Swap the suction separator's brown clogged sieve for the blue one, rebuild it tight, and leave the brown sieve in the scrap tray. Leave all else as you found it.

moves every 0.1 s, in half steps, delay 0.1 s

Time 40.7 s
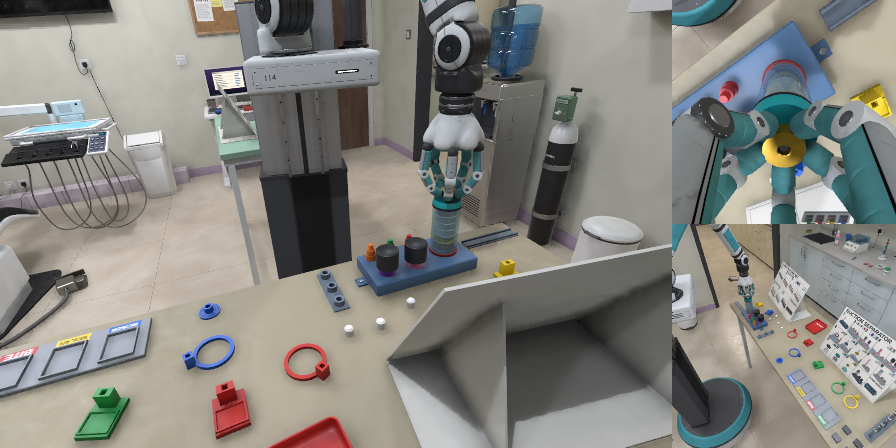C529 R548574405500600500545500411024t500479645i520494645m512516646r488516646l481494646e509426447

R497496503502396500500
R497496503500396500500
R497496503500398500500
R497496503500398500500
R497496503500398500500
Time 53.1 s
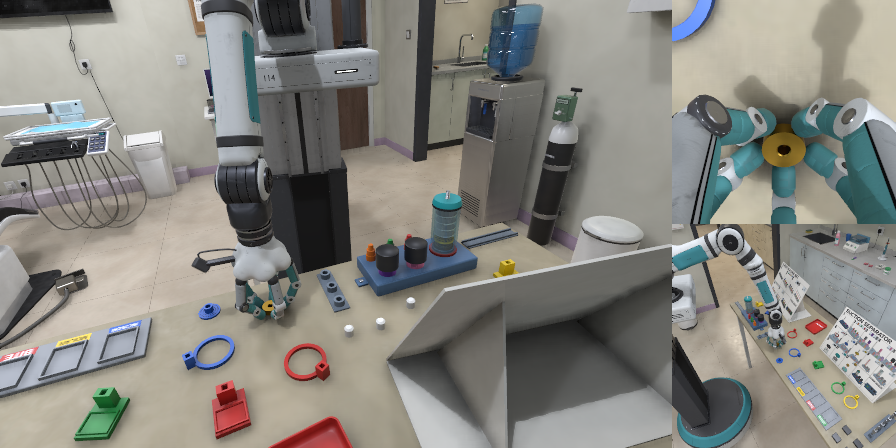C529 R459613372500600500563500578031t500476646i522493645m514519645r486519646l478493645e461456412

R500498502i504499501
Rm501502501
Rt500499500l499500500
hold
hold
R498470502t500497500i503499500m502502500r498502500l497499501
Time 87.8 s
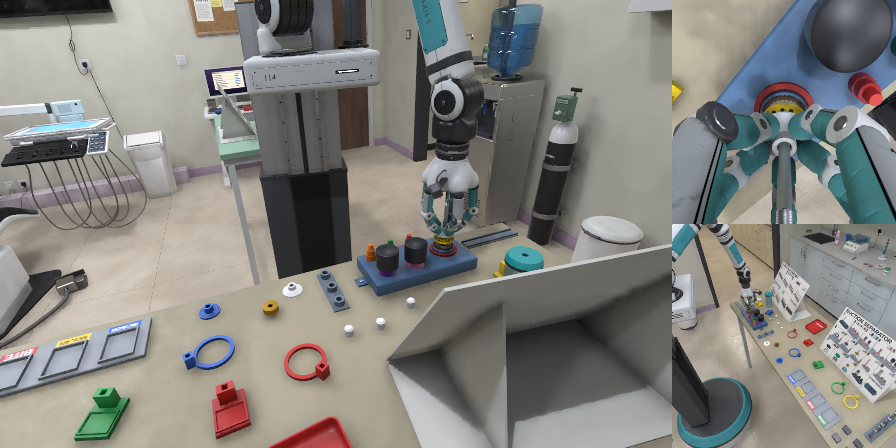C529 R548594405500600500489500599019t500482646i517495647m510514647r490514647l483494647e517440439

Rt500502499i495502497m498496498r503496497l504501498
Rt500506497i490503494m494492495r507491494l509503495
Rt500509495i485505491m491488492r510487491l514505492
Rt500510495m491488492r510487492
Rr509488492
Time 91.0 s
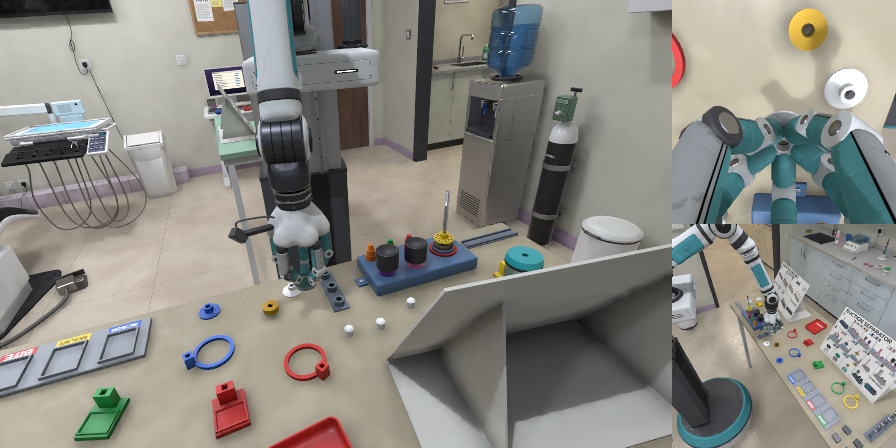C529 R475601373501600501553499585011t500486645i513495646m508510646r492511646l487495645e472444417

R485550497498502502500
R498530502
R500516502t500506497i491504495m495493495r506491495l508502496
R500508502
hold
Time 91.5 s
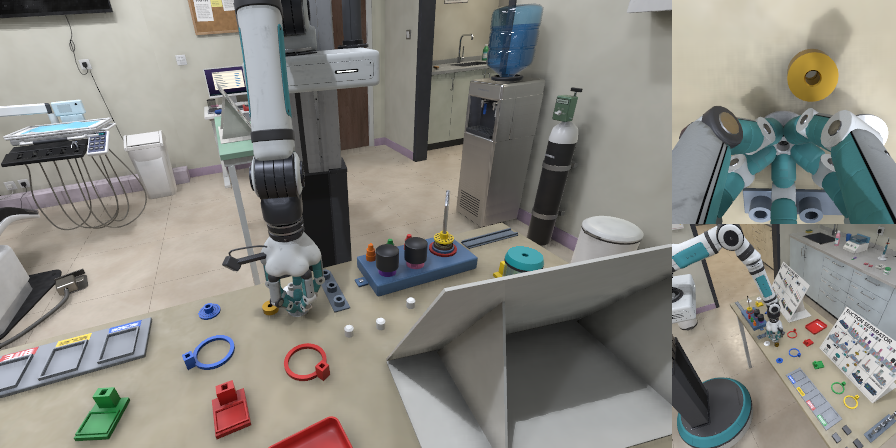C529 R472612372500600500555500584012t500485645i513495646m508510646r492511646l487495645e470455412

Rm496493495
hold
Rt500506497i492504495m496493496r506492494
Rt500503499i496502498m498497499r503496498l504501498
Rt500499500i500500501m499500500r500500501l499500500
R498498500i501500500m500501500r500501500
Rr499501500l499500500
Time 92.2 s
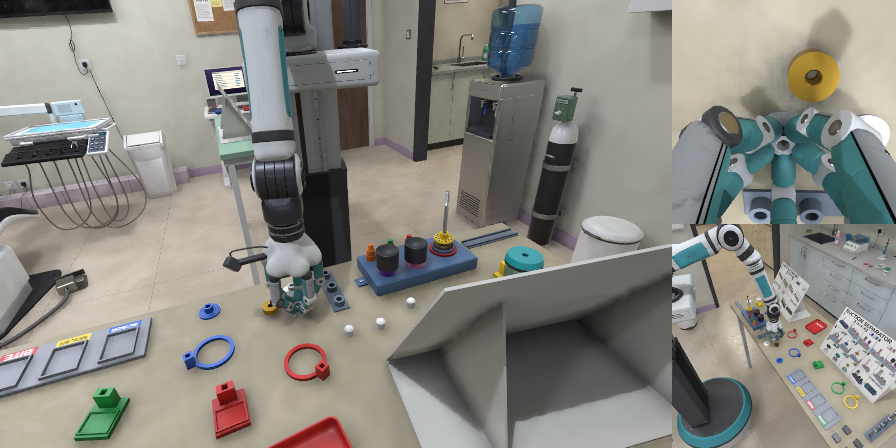C529 R472612372500600500555500584014t500484646i515495647m508511646r491511647l486494646e470455412

Rt500499499i501500499m501501499
Ri502500499m501501499r499501499l499499499
Rt500495500i504499500m503503500r497504500l496498500
Rt500496500r498503500l496499500
R498488502t500497501i504499501m503504501r497504501l496499501
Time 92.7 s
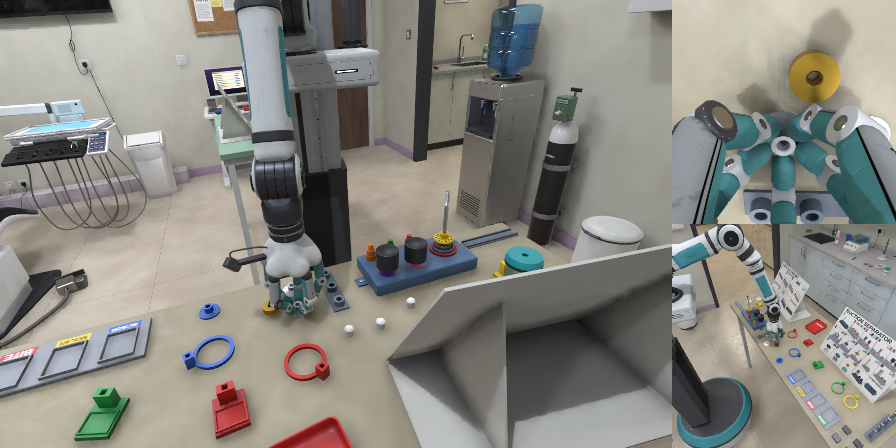C529 R472612372500600500555500584020t500481645i517494646m510514646r489514646l483493646e470455412

R498464502r498503500
R498446502l498500500
R498442502m501502500l498500500
R498454500t500499500
R498476500
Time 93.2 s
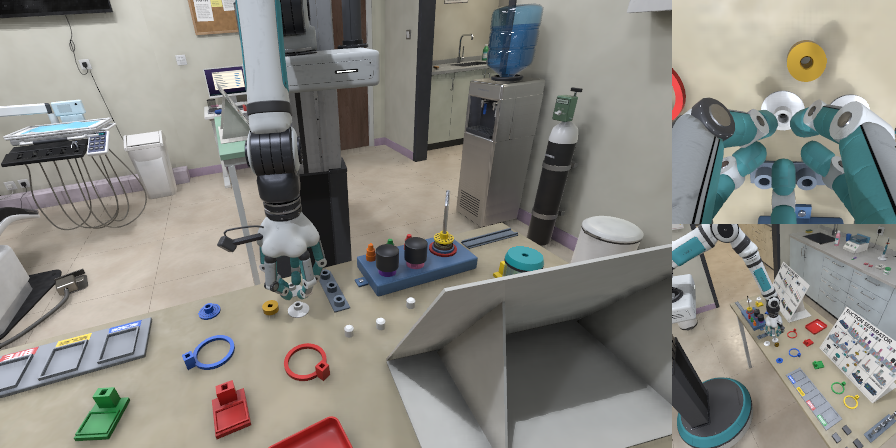C529 R472601372500600500555500584027t500479646i520494647m513517646r487517646l480493646e470447416

hold
hold
R500498502
hold
hold
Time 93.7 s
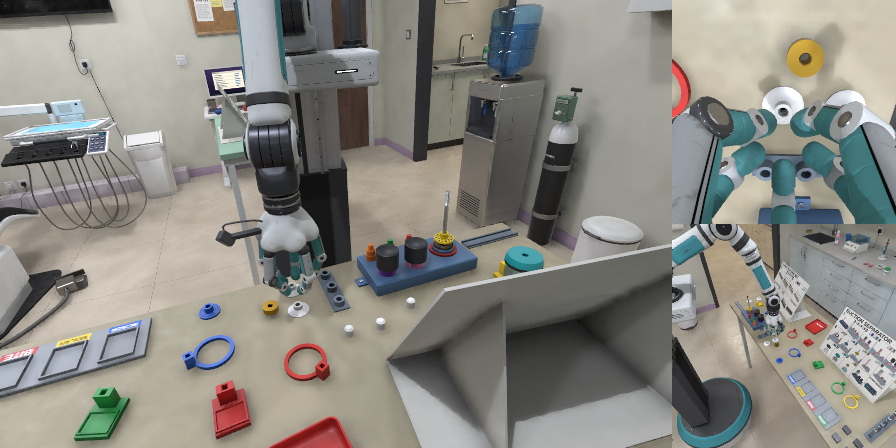C529 R472599372500600500555500584028t500478646i520494647m513518646r487517646l479493646e470445417

R500498502
hold
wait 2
Rt500494499i501500500m498497500l496499500
Rt500489502m495493496l493498502
Rt500485504m495493496l491497503
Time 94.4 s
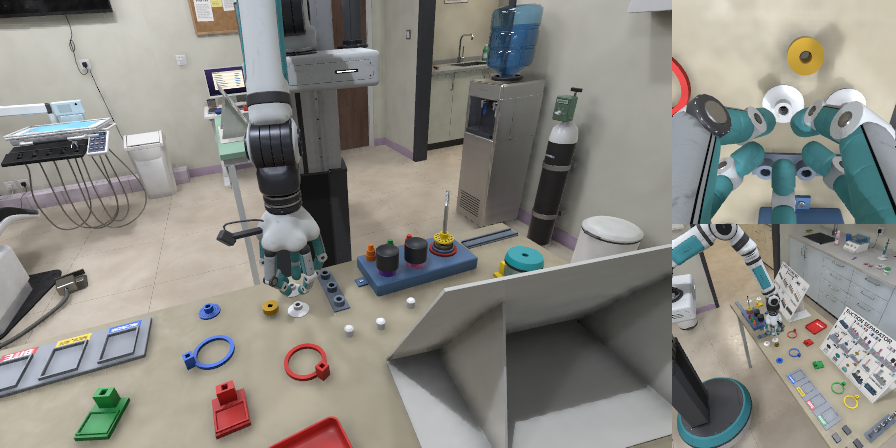C529 R472599372500600500555500584029t500475646i521494647m512517646r487518646l477492646e470445417

Rt500485503m495493495l491497503
Rt500485503m495493495l491497503
Rt500485502m495493495l491497502
Rt500485501m495493495l490497502
Rt500485500m495494494l490497501
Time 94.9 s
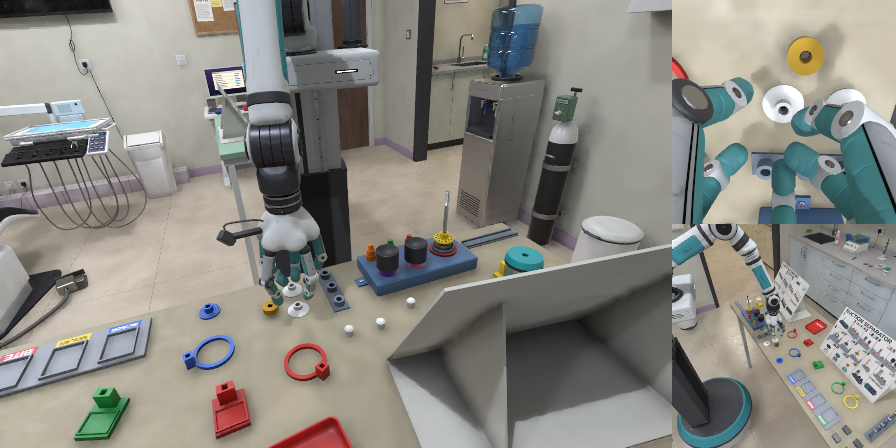C529 R472599372500600500555500584036t500450651i521493647m504506639r487518646l464488651e470445417

Rt500484499m495494494l490497501
Rt500484498m496494494l490497501
Rt500485498m496494494l491497501
Rt500485497m496494494l492497500
Rt500488497m496495493l493498499
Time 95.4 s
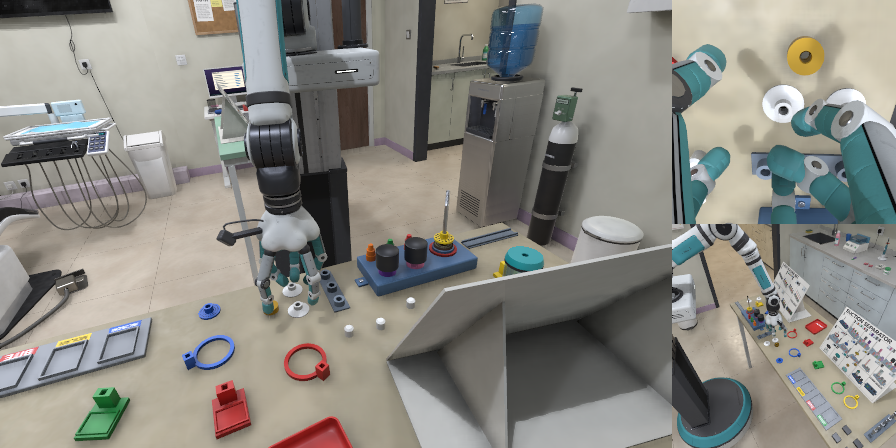C529 R472599372500600500555500584051t500426649i521493647m497497630r487518646l449483652e470445417

Rm496495493l494498499
Rm496495493l493498499
R496500501m497495493l493498499
Rm497495493l493498499
Rm497496493l493498499
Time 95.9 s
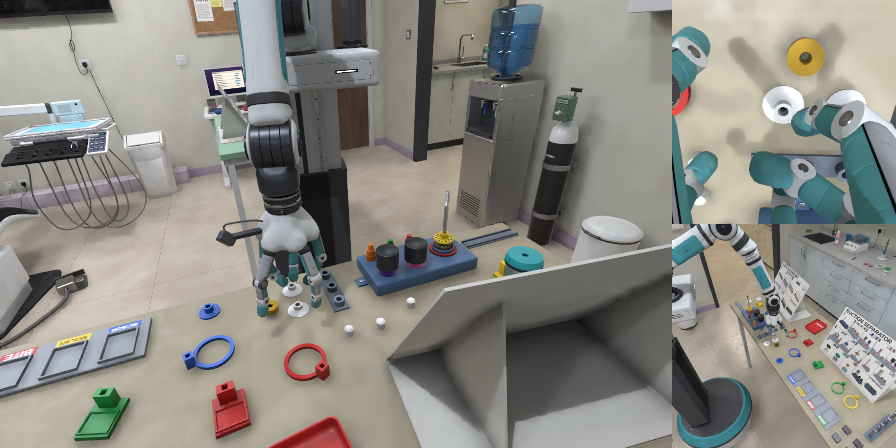C529 R472600372500600500555500584063t500417647i521493647m492489620r487518646l440480651e470445417

Rm497496492l494498498
Rm497496492l494498498
R508486508500498500500m497496492l494498498
R523466520500494500500m498497493l493498498
R545452535494488499500l493498498
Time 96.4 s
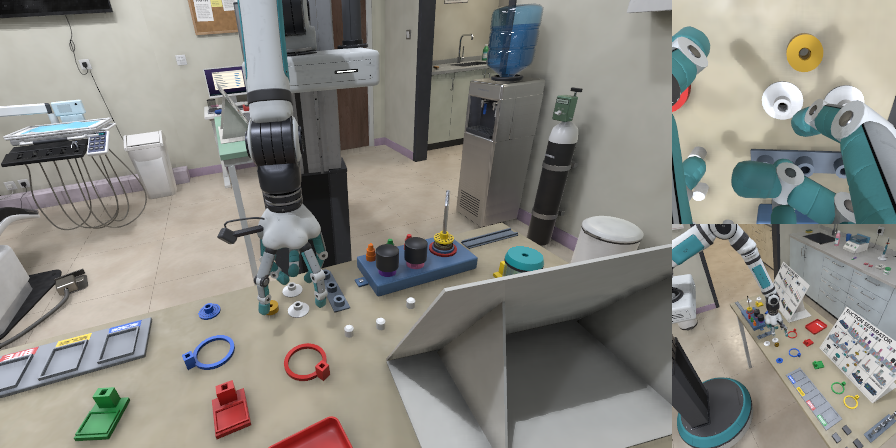C529 R473598373500600500554500584068t500416647i521493647m488483608r487517646l431478649e470444417

R567452551481482496500m500500496
R577458561472478494500m500500497
R575464559470478494500m500500497
R572468558468478493500m500500497
R584468563465474489500m500500497
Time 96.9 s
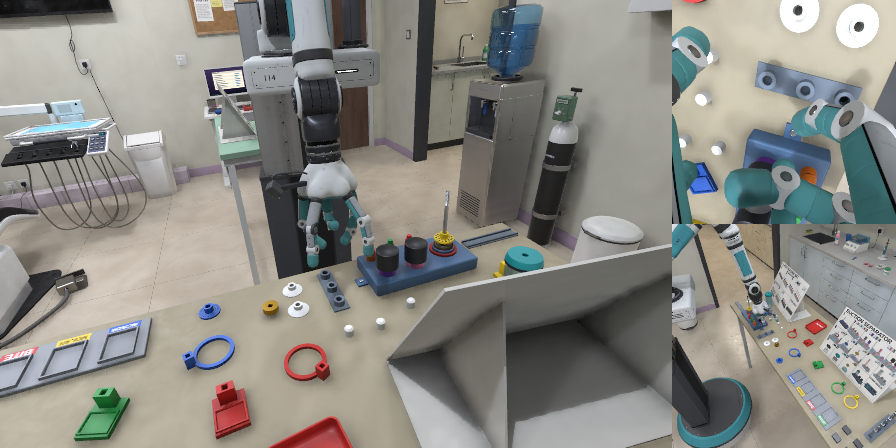C529 R492586386505598479538518591069t500416647i521494647m487482602r487518646l425476647e480429429

R596466573464472485500m500500497
R599470576466468483500m500500497
R596474573467468481500m500500497
R587482567466470477500m500500497
R579490562466472477500m500500497
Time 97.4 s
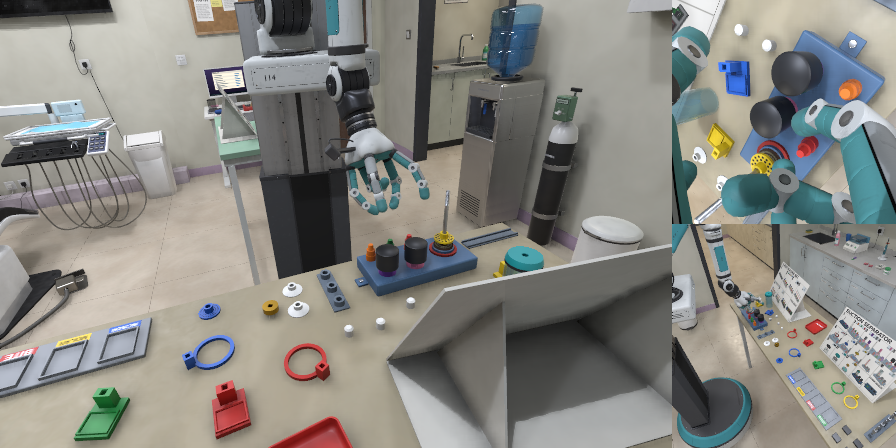C529 R519578404527584452517545588069t500416647i521494647m487482598r487518646l425476647e496424440

R577506559475474481500m500501497
R574524555487476487500m500501497
R553546535494486491500
R531560512
R527552484
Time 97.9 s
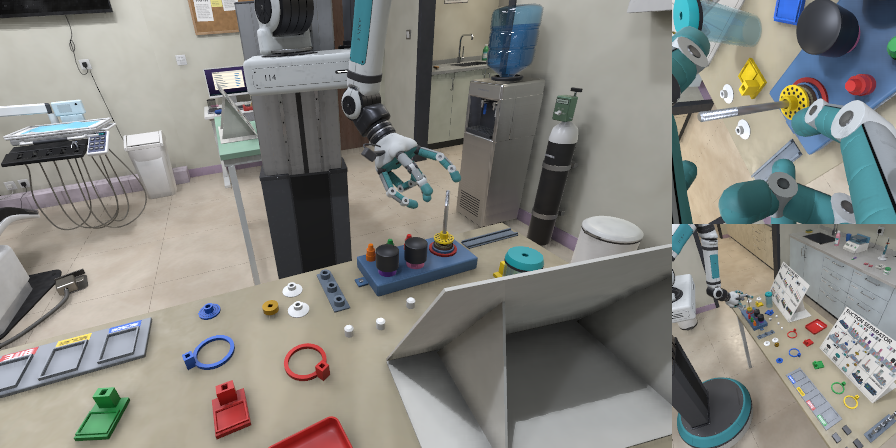C529 R538584416545571446507557582069t500416647i521494647m487483594r487518646l425476647e516437441

R531536466
R534526460
R532520460
R523516472
R510516488
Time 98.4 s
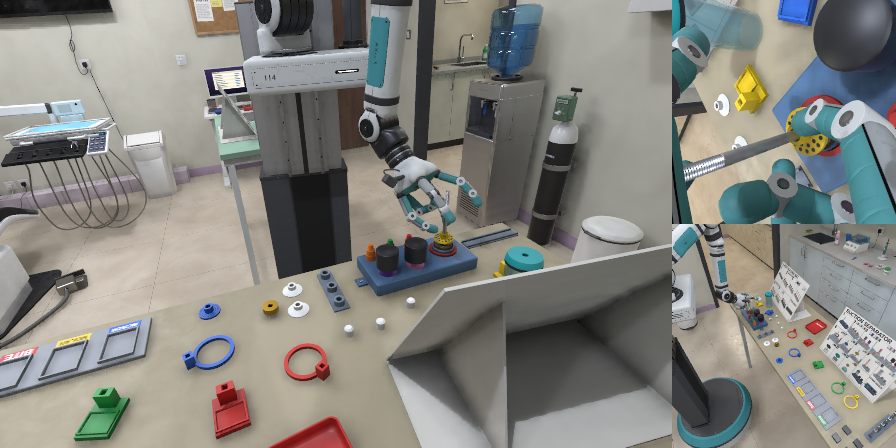C529 R547593406546571446508557582069t500416647i521494647m487483593r487518646l425476647e520447437

R502514498
R498514500
R498508502
hold
hold
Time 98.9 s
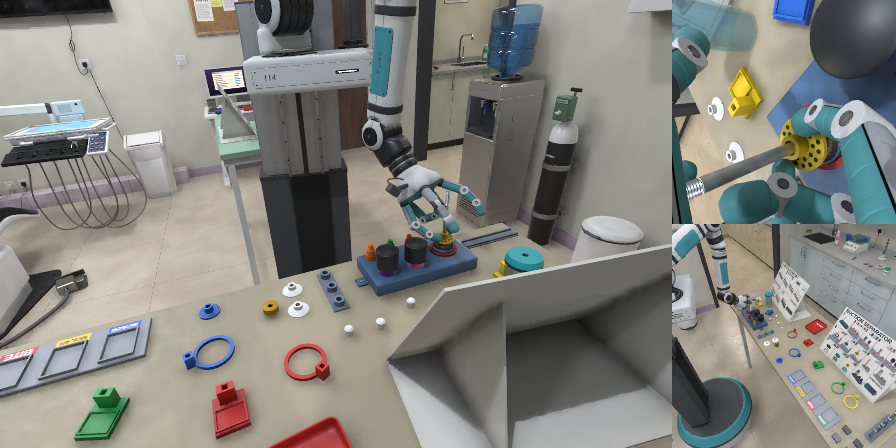C529 R548597405546571446508557582069t500416647i521493647m487483593r487517646l425476647e522451436

Ri501499500
hold
hold
R498496500
Ri500501500
hold
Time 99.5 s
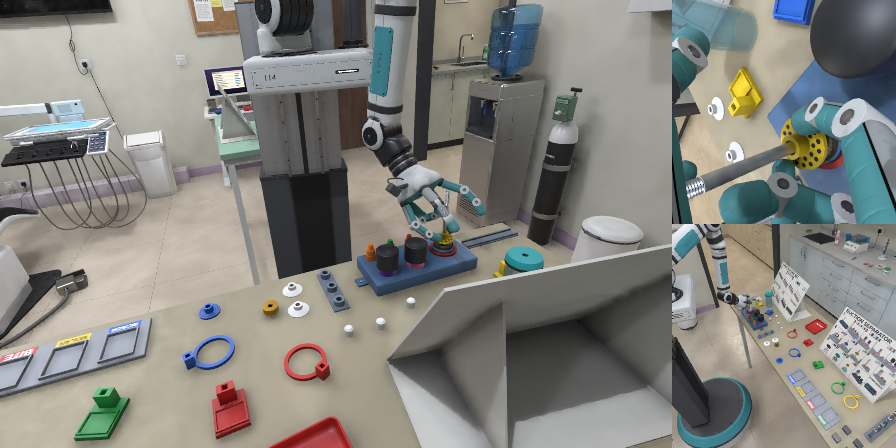C529 R548597405546571446508557582069t500416647i522492647m487483593r487518646l425476647e522451436

hold
Ri496501500r503497500
hold
Ri496501500r503497500
Ri496501500r502497500
Ri496501500r502496500
Ri496501500r502496500
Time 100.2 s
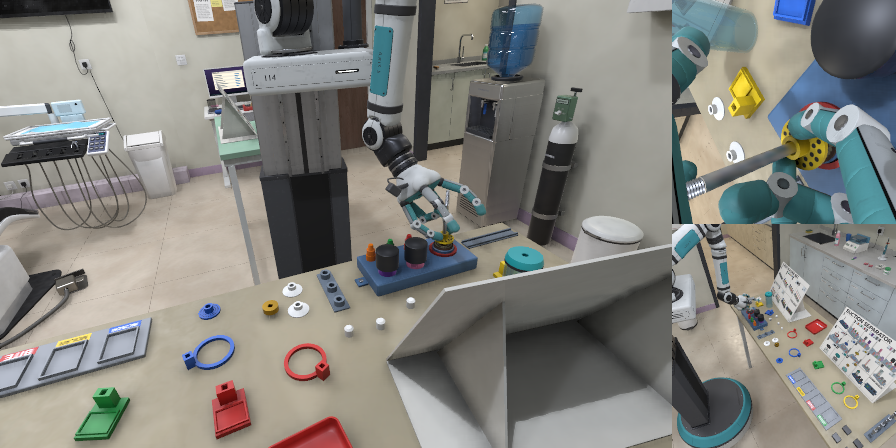C529 R548597405546571446508557582066t500416647i517494647m487483593r490514647l425476647e522451436

Ri496501500r502497500
Ri496502500r503497500
hold
Ri496502499r504497499
Ri494503498r506495498
Ri493504497r507495496
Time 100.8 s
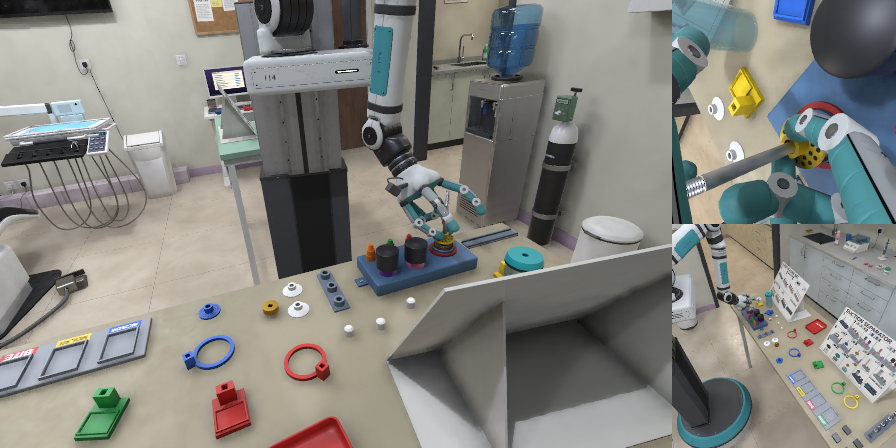C529 R548597405546571446508557582064t500416647i514495648m487483593r491511648l425476647e522451436

R498496500i492505496
R498474500
R498446500
R498412502
R498386502
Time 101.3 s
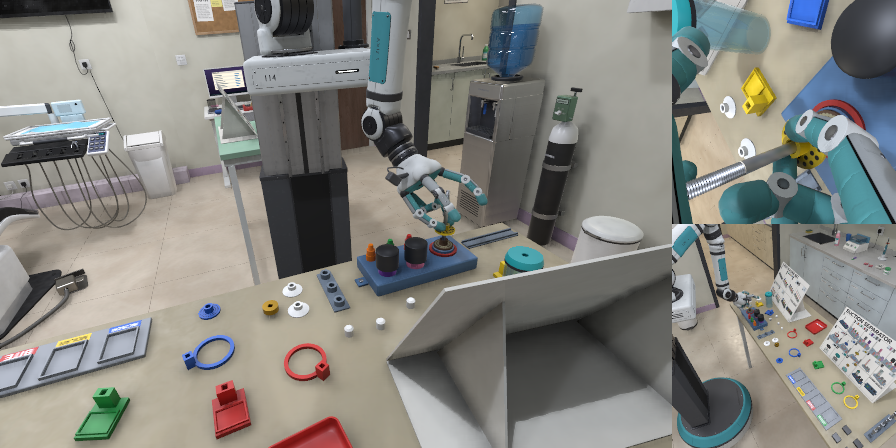C529 R548589405546571446508557582063t500416647i514496649m487483593r492512648l425476647e520445438

R498382502
R499394506
R504426528
R509462549
R510510553
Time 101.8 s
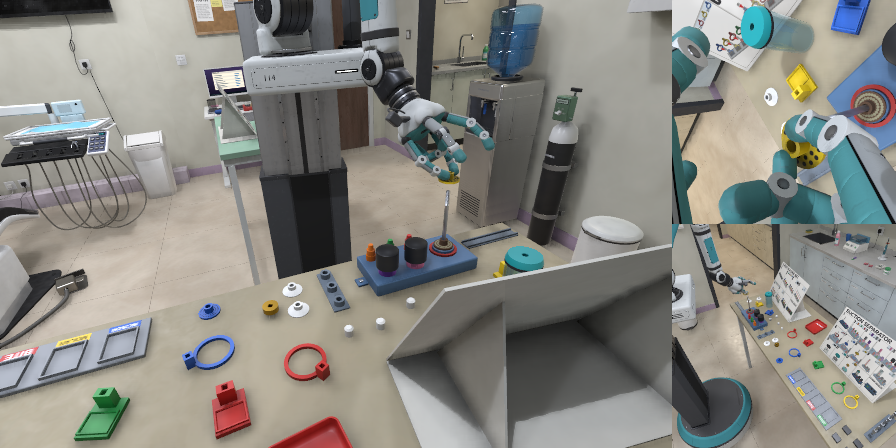C529 R549563409546571446508557582063t500416647i514496649m487483593r492512648l425476647e507419454

R508550545500502500500
R504574528500512500500
R503576512500522500500
R501562504500534500500
R500546502500544500500
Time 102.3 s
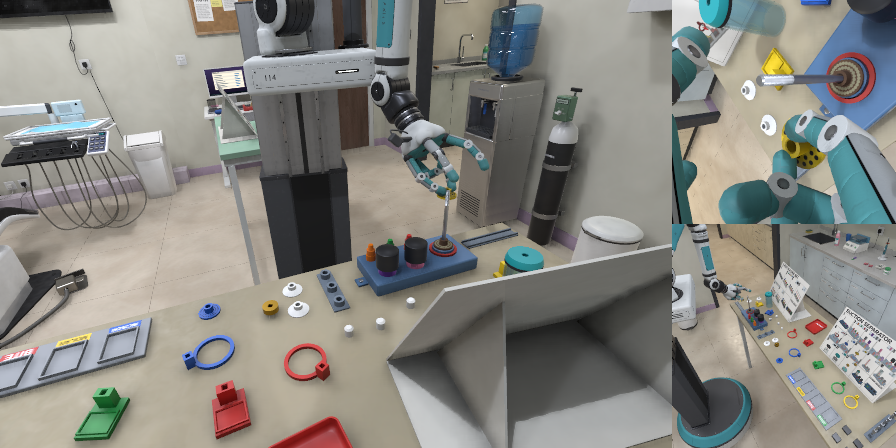C529 R551579417539571441517557580063t500416647i514496649m487483593r492512648l425476647e522431455

R501540504500550500500
R503540505498550500500
R505546505498546500500
R507554505500538500500
R510560506500522500500
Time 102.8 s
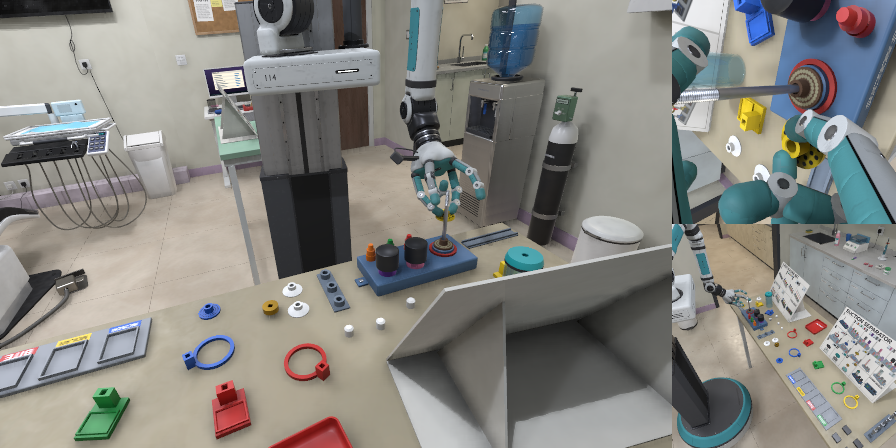C529 R551592417510570430550557565063t500416647i514496649m487483593r492512648l425476647e537444464

R510558506500508500500
R505542503
R500522500
R498508500
hold
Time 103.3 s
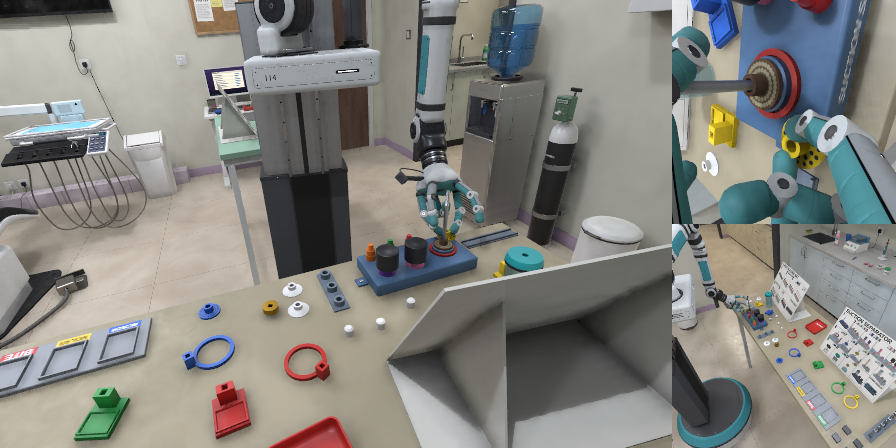C529 R553603418505570429554558561063t500416647i514496649m487483593r492512648l425476647e544457465

hold
Ri504499500r498503500
hold
Ri504499500r498503500
Ri504499501r497503500
Ri503499500r497503500
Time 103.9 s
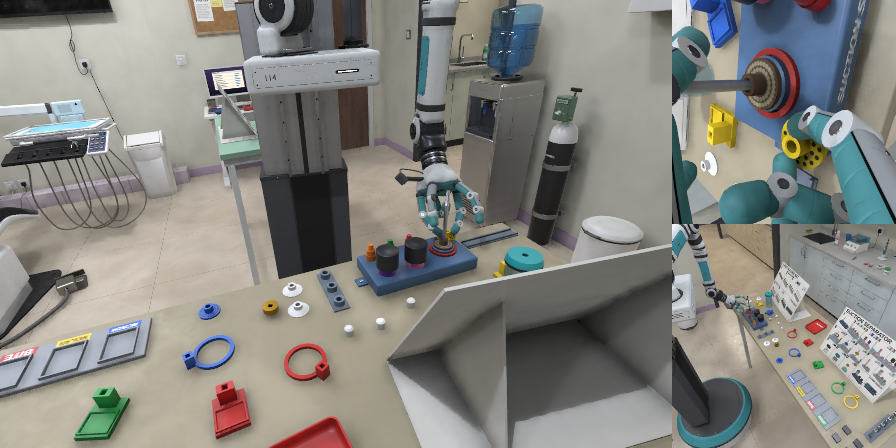C529 R553603418505571429554557561065t500416647i517495648m487483593r490514648l425476647e544457464

Ri504499500r497503500
Ri504499500r498503500
Ri503499500
Ri501499499r500501499
Ri502499499r500500499
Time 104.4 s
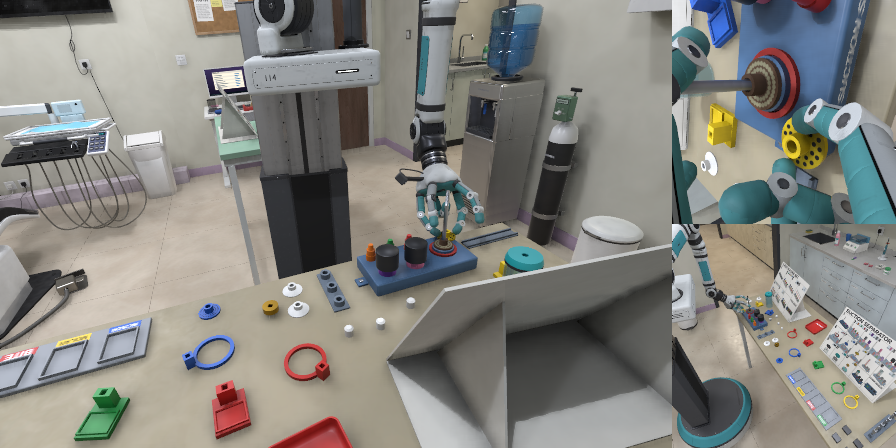C529 R553603418505571429554557561069t500416647i522493648m487483593r487518647l425476647e544457464

Ri500500499
Ri499500499
R498496500
R498486500
R496474501
R496470499
R495472495
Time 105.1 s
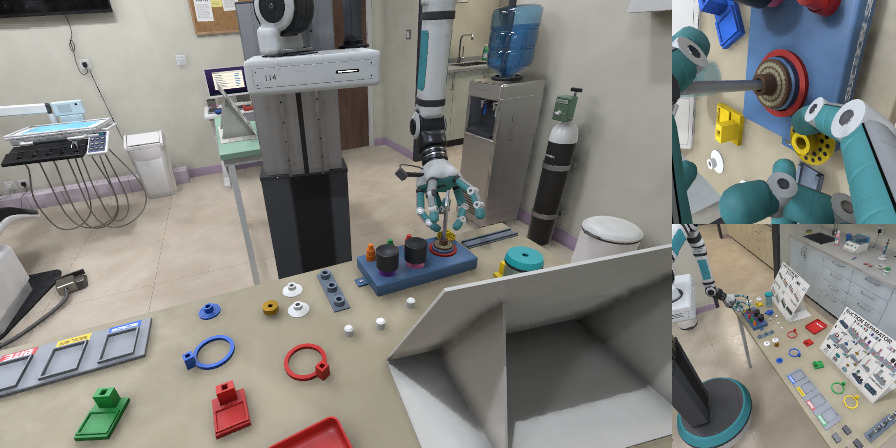C529 R553600418505571429554557561069t500416647i522493647m487483593r487518647l425476647e543455465

R489482476
R480492457
R477502450
R479504453
R485508469
